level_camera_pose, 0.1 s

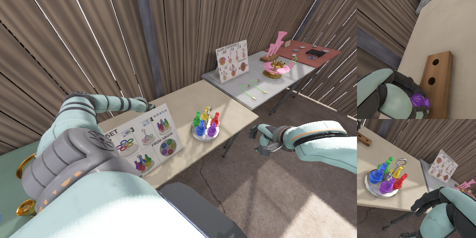R 267 392 214, 0 100 0, 10 0 100, 38, tips 12 14 105, 20 65 106, 6 64 105. L -202 637 593, 0 100 0, -22 0 -98, 12, tips 12 -27 104, 20 -50 105, 6 -53 105. Base. Head 37 47. Camera 675, -2 76 65, 100 3 0
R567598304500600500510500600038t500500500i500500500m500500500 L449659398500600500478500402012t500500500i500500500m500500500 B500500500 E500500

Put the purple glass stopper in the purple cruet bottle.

L450656399500600500478500402000t501488497i499506498m500508497
